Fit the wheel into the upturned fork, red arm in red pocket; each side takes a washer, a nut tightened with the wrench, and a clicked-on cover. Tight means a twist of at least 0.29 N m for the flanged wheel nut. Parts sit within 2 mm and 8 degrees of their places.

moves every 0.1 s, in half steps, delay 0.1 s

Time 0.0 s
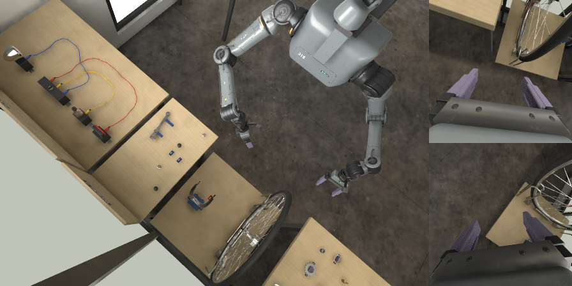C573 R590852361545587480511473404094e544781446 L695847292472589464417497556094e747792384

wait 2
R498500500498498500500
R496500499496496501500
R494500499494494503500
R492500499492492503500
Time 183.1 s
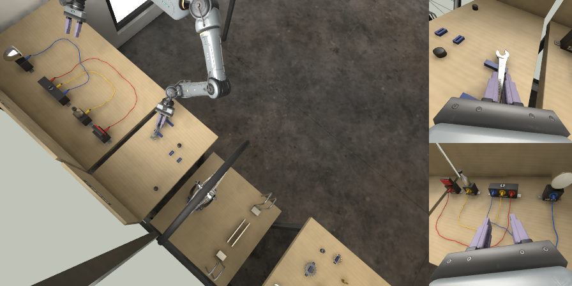C573 R341813484471558424406500535041e352730599 L459860376468558425408500539018e534770398

hold
hold
hold
L501486504
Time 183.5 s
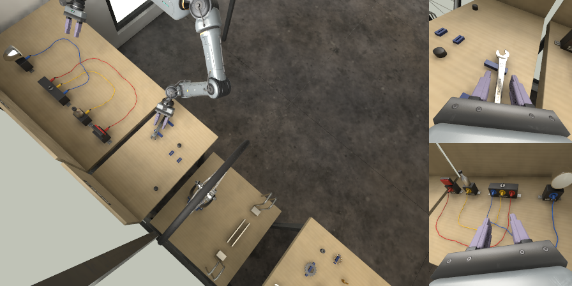C573 R341813484471558424406500535041e352730599 L459860376468558425408500539042e534770398

L504462510
L518446501500502500500
L543442480498508500500
L565448454498514500500
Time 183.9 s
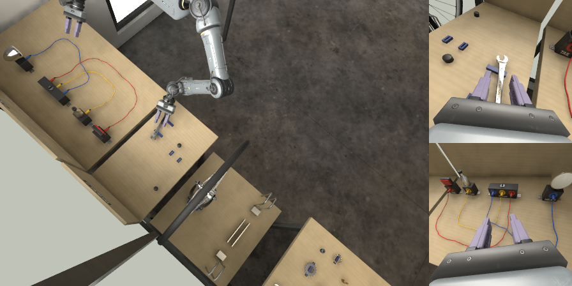C573 R340813484471558424406500535041e352730599 L462851377467558426409500541042e537767396

L582462435500518500500
L589470428500520500500
L589474428500520500500
L578484436502518500500
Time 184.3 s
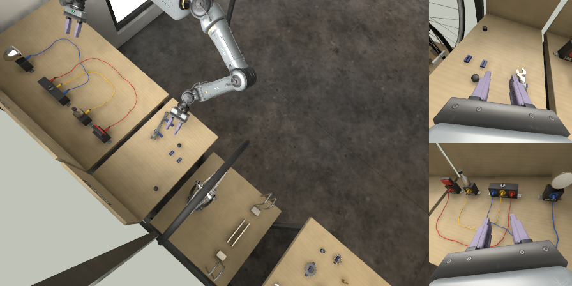C573 R341813483471558424406500535041e352730599 L480843363457557430415501553042e558748399

L563498451502514502500
L539516469500508502500
L514532487500504500500
L502530498
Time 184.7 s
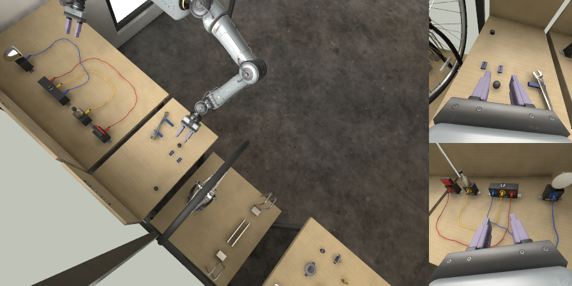C573 R341814484471558424406500535041e352730599 L491844353451557435420500560042e567740403

L498514500
hold
hold
hold
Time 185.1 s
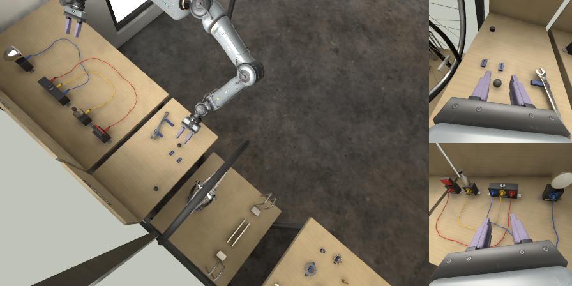C573 R341813484471558424406500535041e352730599 L491847353451558435420500560042e565742402

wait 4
L502500500
hold
hold
hold
L494522489e477514486
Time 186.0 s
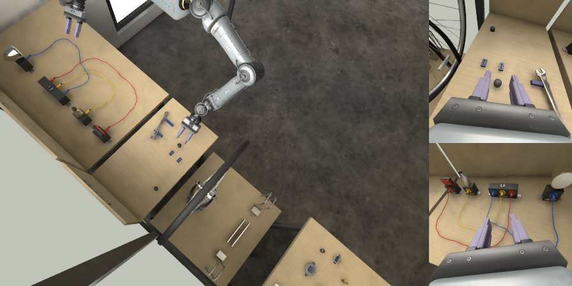C573 R341813484471558424406500535041e352730599 L491847353451558435420500560042e565742402

L486542480
L482548479498500500500
L491548485
L497540494
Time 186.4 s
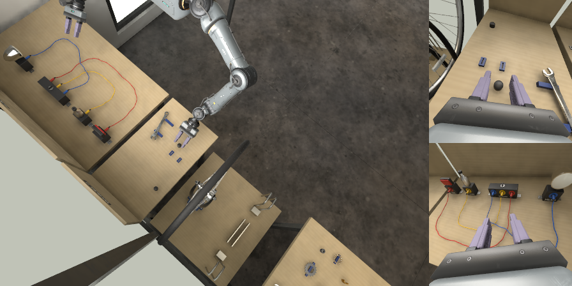C573 R340813483471558424406500535041e352730599 L489856349450557435420500560042e559747399

L500530498
L500516500
hold
hold
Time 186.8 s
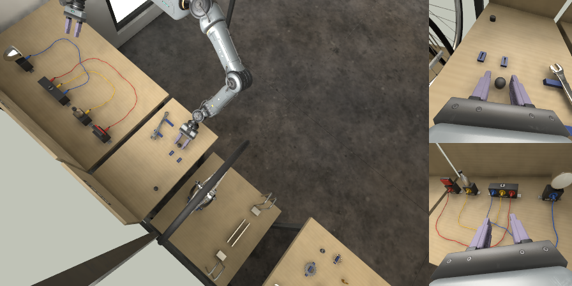C573 R341813484471558424406500535041e352730599 L489861349451557434420500560042e555753398

hold
hold
L500500500500500500460
L500500500500500500460
L500500500500500500460
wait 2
L500500500500500500466
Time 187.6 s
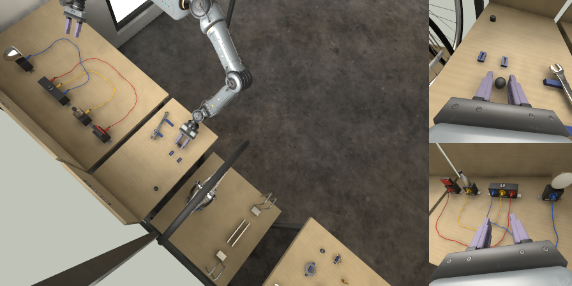C573 R341813484471558424406500535041e352730599 L489861349451557434420500560026e555753398

hold
hold
L500488500
L500464500
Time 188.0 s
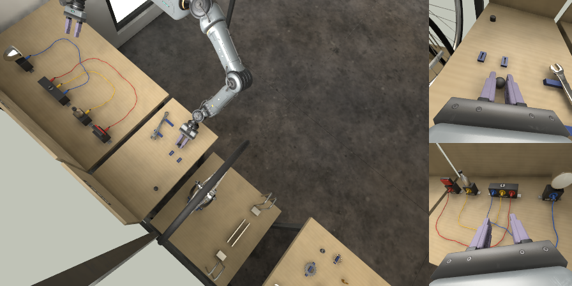C573 R341813484471558424406500535041e352730599 L489861349451557434420500560023e555753398

L489442498500502500500
L471426495500508500500
L450414494500514500500
L434406495500516500500
